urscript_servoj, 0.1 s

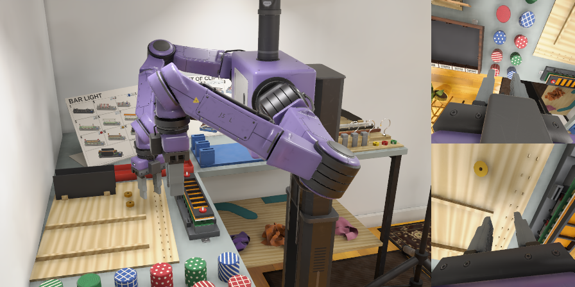R joints 103 13 58 103 -63 -70 -18, 413 -1 909, 0 0 -100, -86 -52 0, 40. L joints 146 101 58 124 -21 -152 97, 350 420 1132, 0 0 -100, 10 -99 0, 32. Torso joints 818. Base. Camera 378 1251 1540, -13 -93 -36, -99 14 -1
servoj([1.7989, 0.2252, 1.0146, 1.7902, -1.0989, -1.2213, -0.3130]) # right
rq_move(145) # right
servoj([2.5442, 1.7594, 1.0143, 2.1683, -0.3643, -2.6444, 1.6876]) # left
rq_move(168) # left
set_torso([0.818])
set_base([0.000, 0.000, 0.0000])

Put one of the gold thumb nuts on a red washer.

servoj([1.7236, 0.3375, 1.0236, 1.6900, -1.1254, -1.2594, -0.6204]) # right
servoj([2.5441, 1.7597, 1.0133, 2.1690, -0.3656, -2.6439, 1.6875]) # left
set_base([0.000, 0.000, 0.0001])
